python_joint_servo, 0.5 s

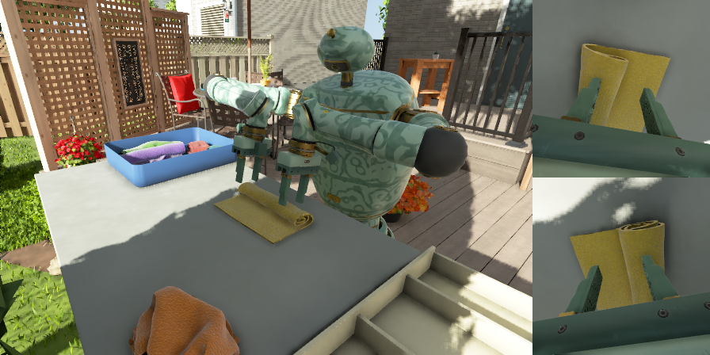R joints 124 27 -96 117 -121 102 143, 492 -71 874, 20 0 -98, -98 -9 -20, 52. L joints 115 36 -87 123 124 -113 36, 486 116 875, 21 0 -98, 98 3 21, 52. Torso joints 151. Base. Camera 975 620 1232, -58 -72 -39, -78 62 1
right.servo_j([2.162, 0.468, -1.682, 2.047, -2.111, 1.779, 2.502])
right.gripper.move(0.052)
left.servo_j([2.013, 0.625, -1.516, 2.150, 2.159, -1.977, 0.627])
left.gripper.move(0.052)
torso.move(0.151)
base.move(0.000, 0.000, 0.000)

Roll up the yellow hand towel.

right.servo_j([2.147, 0.466, -1.702, 2.143, -2.189, 1.770, 2.601])
right.gripper.move(0.060)
left.servo_j([1.995, 0.626, -1.544, 2.235, 2.085, -1.962, 0.701])
left.gripper.move(0.064)
